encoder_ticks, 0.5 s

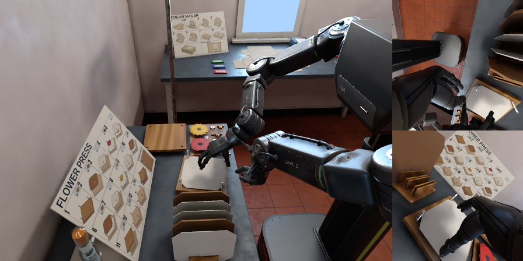R joints 52 28 -86 103 12 -72 78, 504 -33 80, 10 1 -100, 99 11 10, 81, tips 13 -11 103, 20 89 104, 5 89 105, -9 33 56, -18 32 51. L joints 99 45 -126 119 87 -37 -140, 441 88 162, 55 -60 -58, 66 -12 74, 13, tips 13 -27 104, 19 -52 106, 5 -52 106, -8 -34 55, -18 -33 50. Torso joints 768. Base. Camera 596 610 736, -3 -79 -61, -100 4 0
2638,2370,1073,3221,2186,1232,2938,81,13,-11,103,20,89,104,5,89,105,-9,33,56,-18,32,51,3169,2556,619,3401,3036,1625,454,13,13,-27,104,19,-52,106,5,-52,106,-8,-34,55,-18,-33,50,768,0,0,2048

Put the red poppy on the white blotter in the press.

2737,2420,1048,3153,2422,1442,2657,81,13,-10,103,20,89,104,5,89,105,-9,33,56,-18,32,51,3170,2556,619,3401,3036,1625,454,13,13,-27,104,19,-52,106,5,-53,106,-8,-34,56,-18,-33,50,768,0,0,2048
